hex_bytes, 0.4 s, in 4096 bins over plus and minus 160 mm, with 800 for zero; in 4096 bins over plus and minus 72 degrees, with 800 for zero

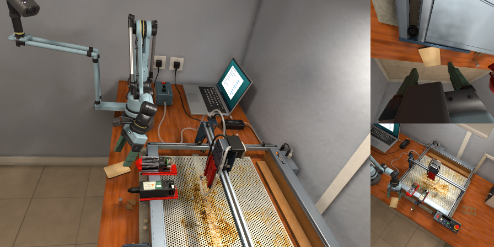R -130 688 691, -36 90 -24, 56 0 -83, 76. Camera 752, 9 58 81, 99 -16 0

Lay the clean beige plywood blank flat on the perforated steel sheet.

7FA7FA9938077F3807310
